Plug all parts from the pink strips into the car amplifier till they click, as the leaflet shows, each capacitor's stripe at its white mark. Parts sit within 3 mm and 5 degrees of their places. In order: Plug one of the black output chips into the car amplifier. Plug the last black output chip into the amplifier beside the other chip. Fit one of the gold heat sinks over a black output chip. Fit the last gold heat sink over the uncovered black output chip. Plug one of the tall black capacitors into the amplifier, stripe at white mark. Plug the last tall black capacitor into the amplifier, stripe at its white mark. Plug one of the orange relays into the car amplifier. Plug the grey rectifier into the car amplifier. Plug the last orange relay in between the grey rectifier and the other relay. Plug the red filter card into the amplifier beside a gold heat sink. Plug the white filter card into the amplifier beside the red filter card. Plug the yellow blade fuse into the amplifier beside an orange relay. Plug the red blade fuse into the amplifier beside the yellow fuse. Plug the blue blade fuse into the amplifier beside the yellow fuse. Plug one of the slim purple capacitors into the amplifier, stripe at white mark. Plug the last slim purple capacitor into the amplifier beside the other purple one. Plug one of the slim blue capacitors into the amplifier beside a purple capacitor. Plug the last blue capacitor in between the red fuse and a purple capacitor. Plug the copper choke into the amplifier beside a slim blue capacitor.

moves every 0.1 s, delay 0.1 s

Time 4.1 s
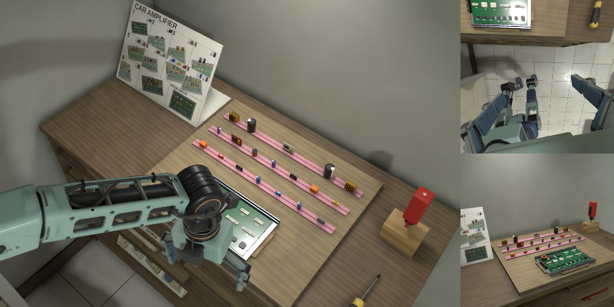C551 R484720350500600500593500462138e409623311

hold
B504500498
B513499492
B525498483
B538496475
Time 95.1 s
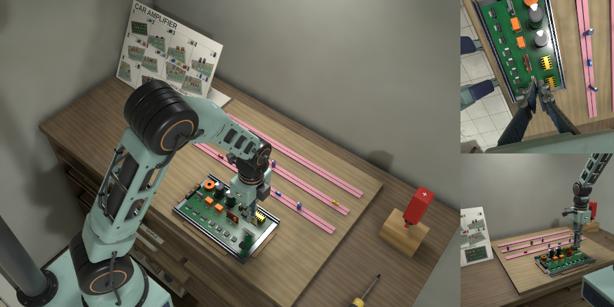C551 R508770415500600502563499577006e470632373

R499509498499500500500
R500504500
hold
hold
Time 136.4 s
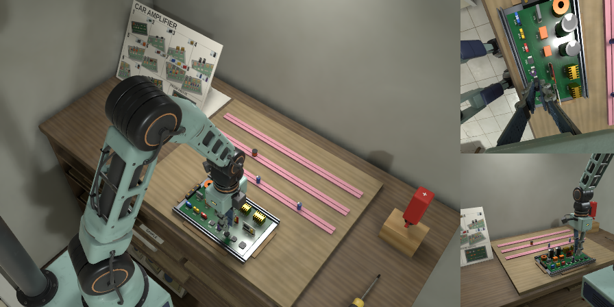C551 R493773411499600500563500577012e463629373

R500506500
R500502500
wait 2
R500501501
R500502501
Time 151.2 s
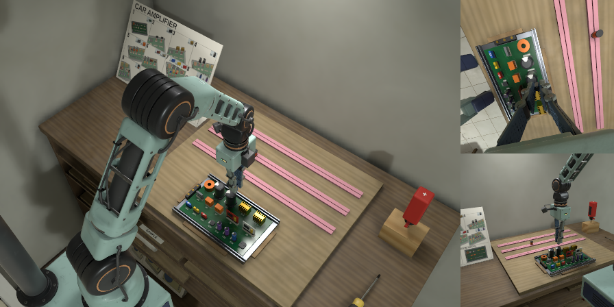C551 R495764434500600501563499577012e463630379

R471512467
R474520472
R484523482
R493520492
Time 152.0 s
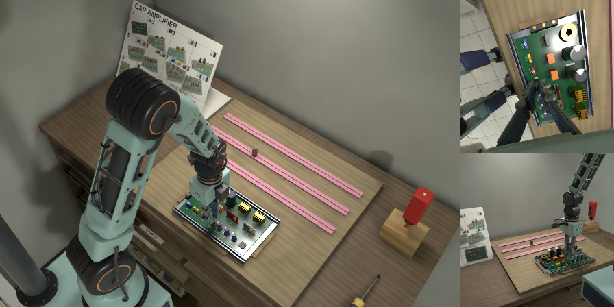C551 R482776419499600500563500577012e462630379

hold
hold
R500501500
R500502500
R500504500
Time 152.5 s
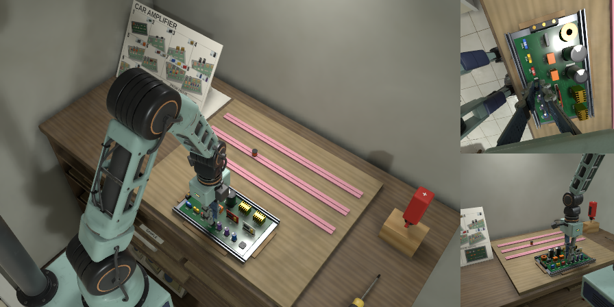C551 R482776419500600500563500577012e462630380

R500505500
R500505500
R500506500
R500509500
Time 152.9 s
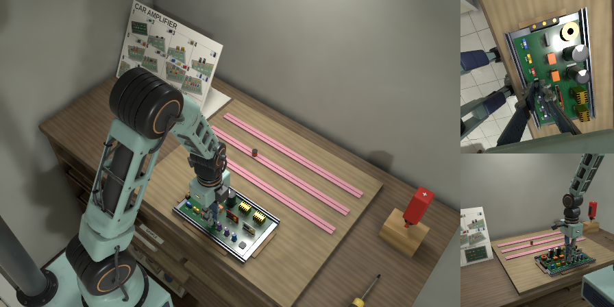C551 R482777419500600500563500577011e463631380

R500511500
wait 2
R500509500
R500508500
hold
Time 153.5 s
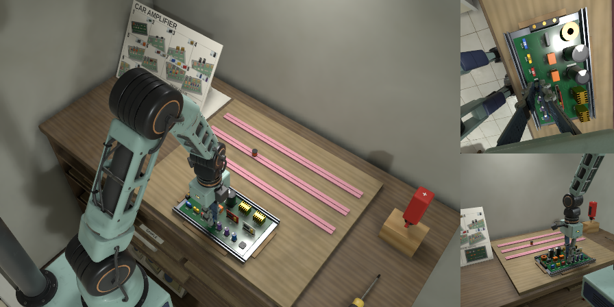C551 R482777419500600500563500577011e463631381

hold
R500502500
R500498500
hold
hold
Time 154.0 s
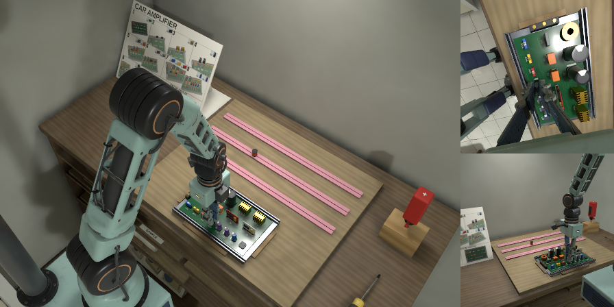C551 R482777419499600500563500577012e463631380

R501502500
R501504500
R500505500
R500506500
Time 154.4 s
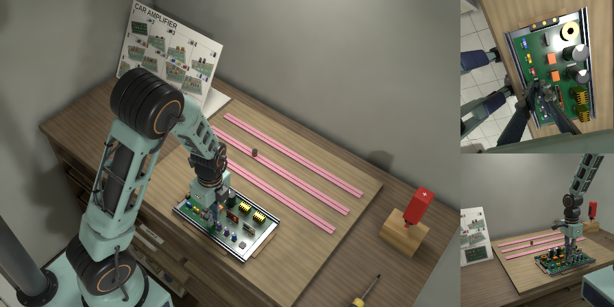C551 R482778419499600500563500577011e463631380

R500507500
R500508500
hold
hold
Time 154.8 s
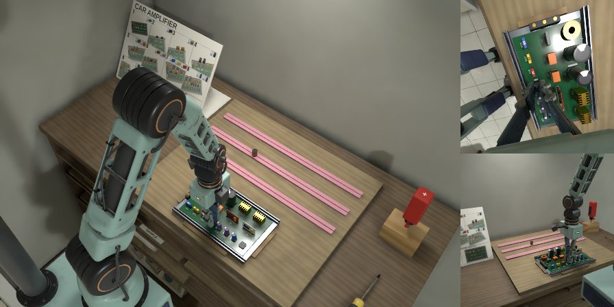C551 R482779419500600500563500577011e464631382

R500503500
R500502500
R500501500
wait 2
R500501500500500500510
R500501500500500500508
hold
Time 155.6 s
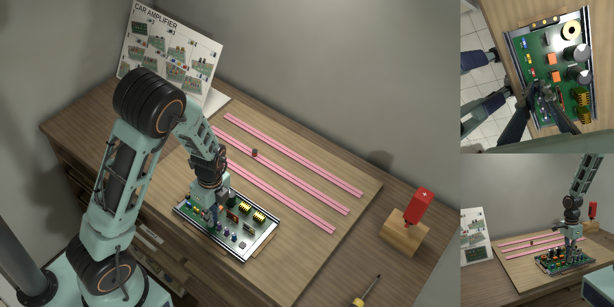C551 R482779419500600500563500577012e464631381

hold
R500495500
R500484500
R504475508
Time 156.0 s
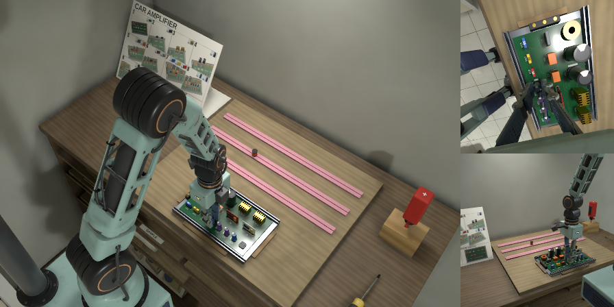C551 R482778419500600500563500577020e463631381

R510470522
R517474535500500500513
R522484544
R525493549e516516526
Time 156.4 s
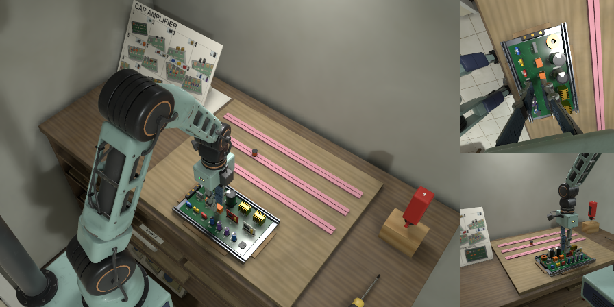C551 R486767427500600500563500577021e460629378

R524499549
R523501549500500500500
R524504549
R525506550
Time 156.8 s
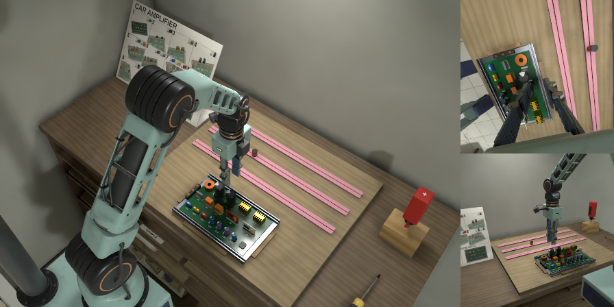C551 R497765449499600499563501577033e468637390

R525508550
R523510548
R523513548
R521517542
